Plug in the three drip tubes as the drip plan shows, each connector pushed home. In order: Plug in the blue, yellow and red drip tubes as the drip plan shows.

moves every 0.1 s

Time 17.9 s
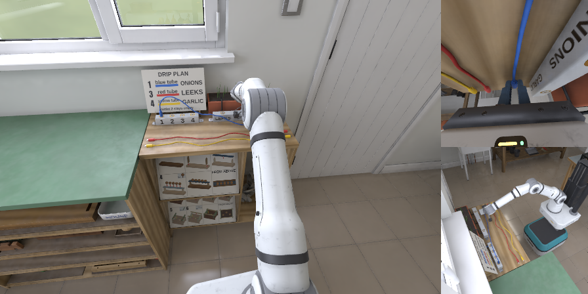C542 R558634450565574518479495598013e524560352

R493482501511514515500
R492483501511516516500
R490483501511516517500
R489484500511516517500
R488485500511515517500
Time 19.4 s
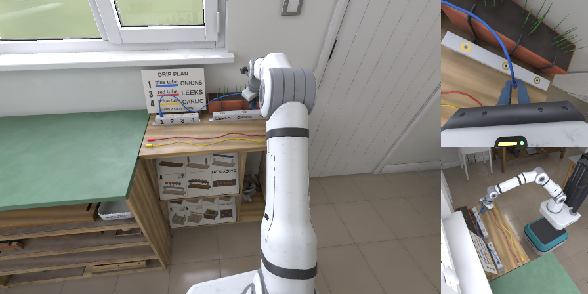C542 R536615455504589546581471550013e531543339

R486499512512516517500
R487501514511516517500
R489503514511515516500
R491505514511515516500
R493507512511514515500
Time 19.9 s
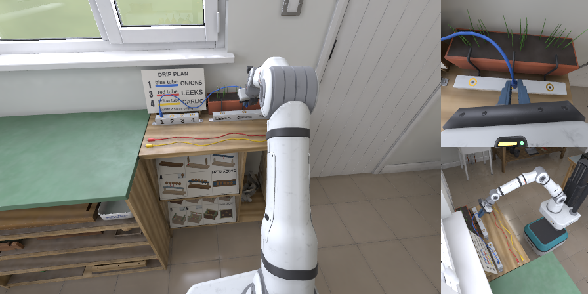C542 R530616463494577564598492520013e531542338

R496507508508510511500
R498506504505507507500
R499503502503504504500
hold
hold
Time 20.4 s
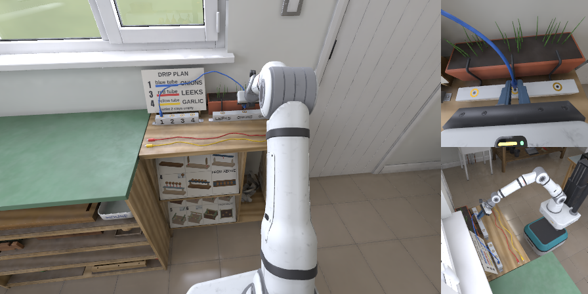C542 R529618465493571570599500510013e531543338

hold
R500504498
R500508496
R500508497
R500507498
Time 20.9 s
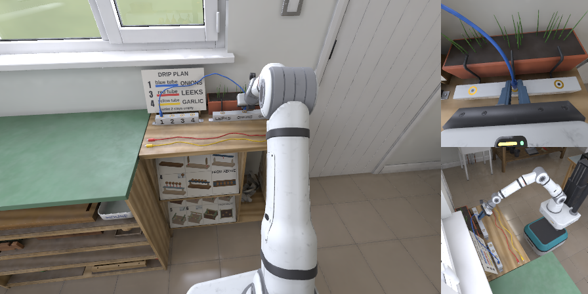C542 R529621464493571570599500511013e531543338

R500508499
R500509500
R501511500
R501513500
R501515500
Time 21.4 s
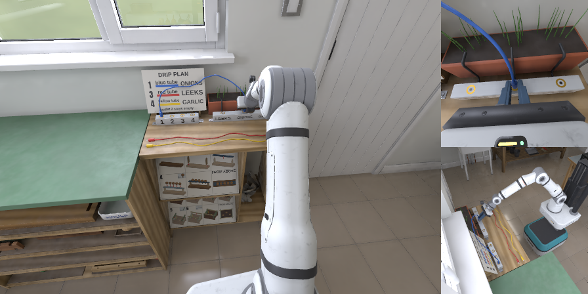C542 R529623464492570571599500511013e531543339

R501515500
R501507500
R501503500
R501499500
R501497500
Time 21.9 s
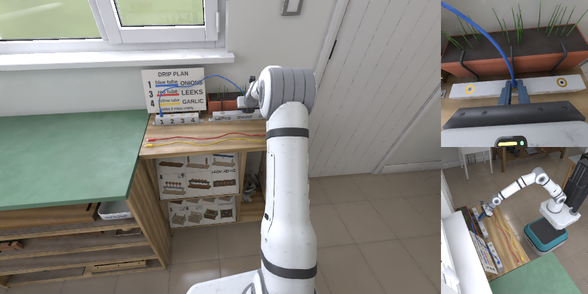C542 R529624464492571570599500511013e531543339

hold
R501498500
hold
hold
R501498500500500500517
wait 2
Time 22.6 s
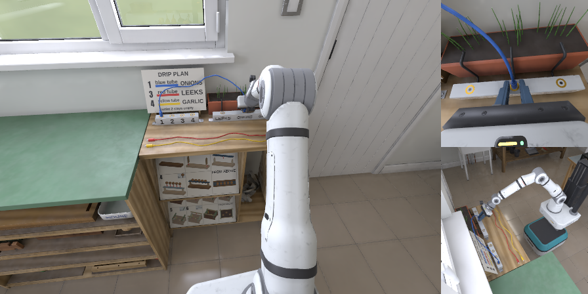C542 R530624464492572569599500511025e531544339

hold
hold
hold
R500498497
R500495494
R501490490500499498503
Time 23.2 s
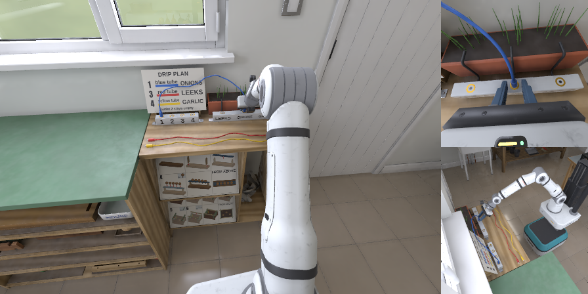C542 R530623463492572569599500511030e531543338

R503487485498497496500
R504486482494493493500
R505486480490489489500
R506488480487487486500
R508489479486486484500
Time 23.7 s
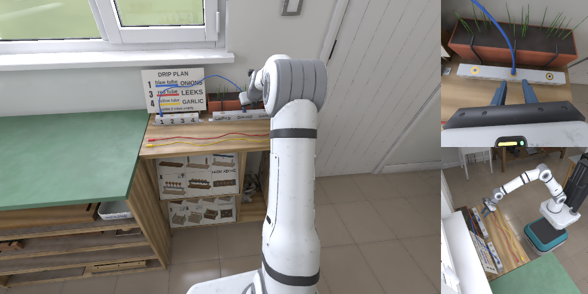C542 R532616453495581559596487526033e531537332

R510491479486485483500
R510492479486485483500
R511494479486485484500
R512496479486485484500
R514497480486485483500
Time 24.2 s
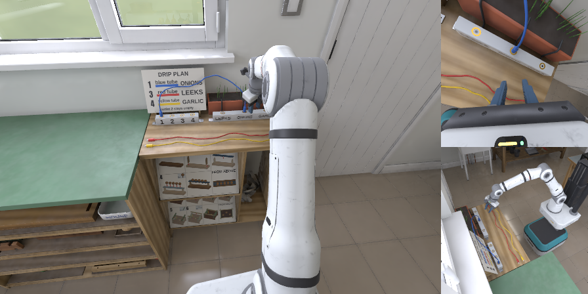C542 R538612442509593536577470557033e530536331

R515498481486485483500
R516500482486485484500
R517501482486485484500
R518503483486485483500
R519504485487485483500
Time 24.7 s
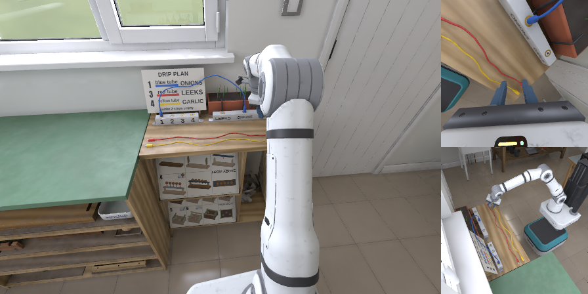C542 R547612432531593518547469583033e528537332

R520505487487485484500
R520506487486485484500
R520509488486485483500
R520511490487485483500
R519512493487486484500
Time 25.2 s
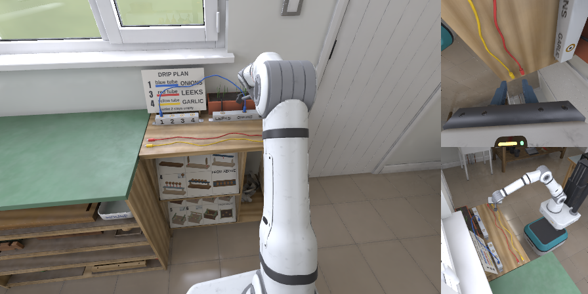C542 R558616425555583507513483598033e527538333

R516514495487486484500
R512514497489488487500
R508510498493491491500
R505506499496495494500
R502503500
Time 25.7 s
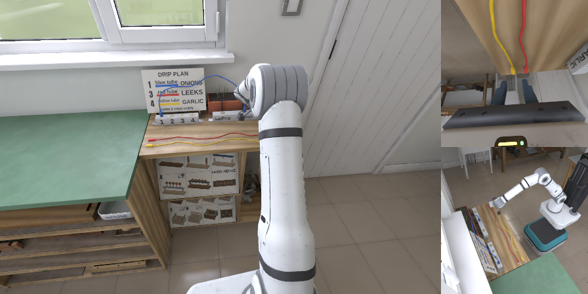C542 R563622424570571506492499600033e525542337

hold
hold
hold
R506504500
R513509500500499500500
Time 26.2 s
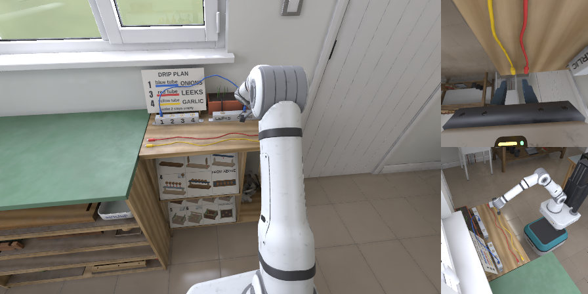C542 R565624424571570506492499600033e526542337

R518515499
R519518499
R518520500500499501500
R514521500
R508517500500499500500
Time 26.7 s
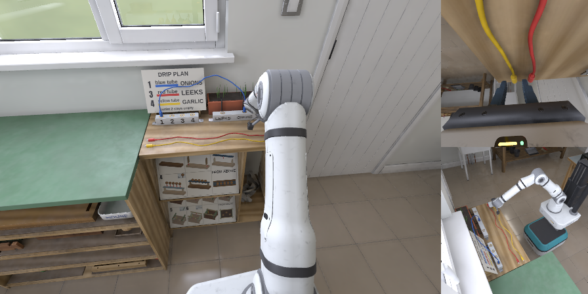C542 R574634424570571507490500600033e530545340

R504512500
hold
hold
R500500500500500500467
hold
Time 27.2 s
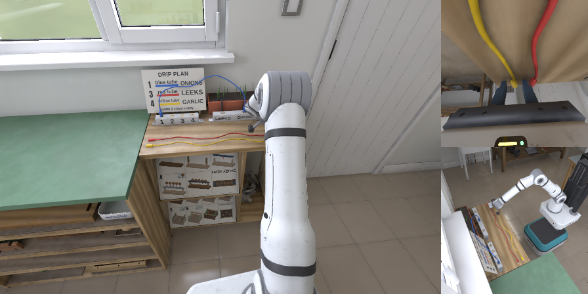C542 R575636424570571507490500599031e531546341

hold
hold
R500500499
hold
hold
hold
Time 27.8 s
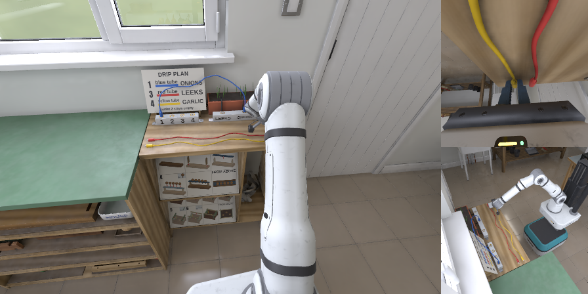C542 R575636424570571507490500599012e531546341

R500495501501501501500
R499490503502503504500
R497484506506507508500
R495481509510512512500
R494479511513514516500
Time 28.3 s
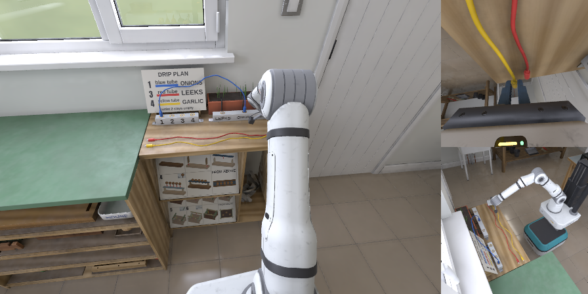C542 R573630426563577507501491600012e532544340

R493480513514515517500
R492481515514516517500
R491484516513516517500
R491486517513515517500
R490487518514515517500
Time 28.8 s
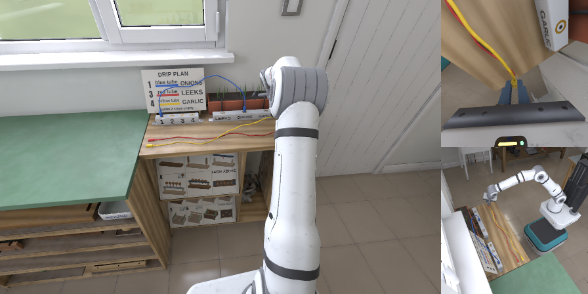C542 R569621434538591514535472589012e536543338

R490489520514515517500
R490491520514515517500
R490493521514516517500
R491494521514516518500
R491495522514515518500
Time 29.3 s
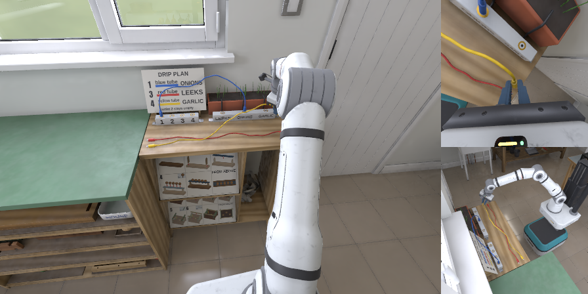C542 R564616445515594531568468566012e540543338

R491496522514515517500
R492498523514516517500
R492499523514516517500
R492501523514515517500
R493502522514515517500
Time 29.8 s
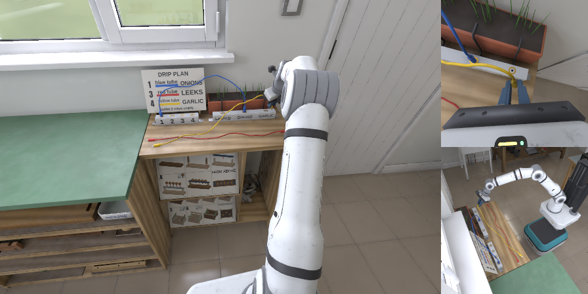C542 R559615458498585553592481535012e542545339

R494505521513515516500
R495508519512514515500
R497508513510510511500
R499507507507507507500
R500503503503504504500
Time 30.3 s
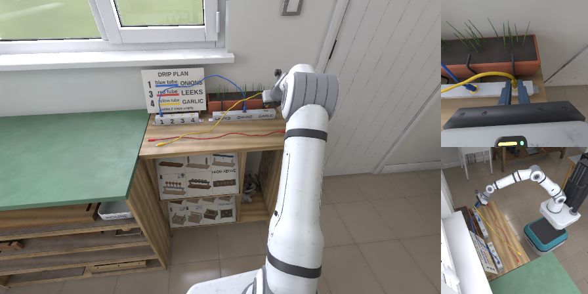C542 R557619467492572569599499512012e543546340

hold
hold
hold
hold
R499503498
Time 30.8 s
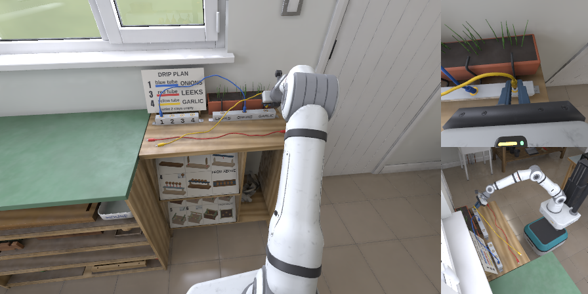C542 R557619467492571570599500511012e543547341

R499506497
R499507498
R500506499
R500508500
R500509500
